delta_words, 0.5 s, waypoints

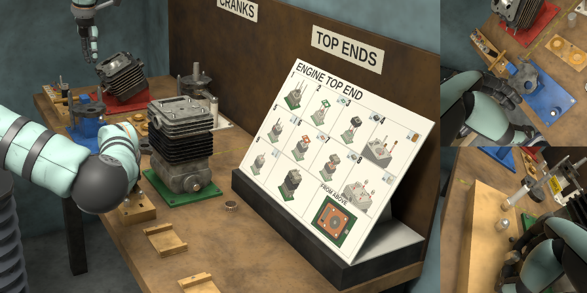R -200 670 1123, 0 100 0, 16 0 99, 12, tips 14 22 91, 14 57 91, 5 37 62. L -329 430 1403, 19 91 -38, 42 -42 -80, 32, tips 13 -16 105, 20 -61 105, 5 -62 105. Base. Camera 1477, 1 44 90, 100 -2 0

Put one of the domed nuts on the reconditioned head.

R right 0 close 9t501505500i500492500m500500501 L right 0 open 1t500500500i500500500m500500500 B500500500
